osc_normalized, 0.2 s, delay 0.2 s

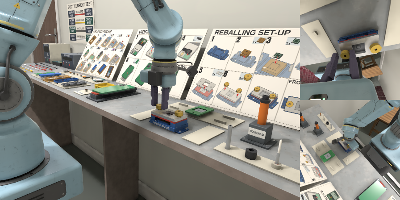R 410 -142 56, 1 0 -100, -5 -100 -1, 29. Camera -29 -548 237, 66 70 -27, 73 -69 2

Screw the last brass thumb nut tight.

[0.031, 0.025, -0.001, -0.021, -0.006, 0.649, 0.19]
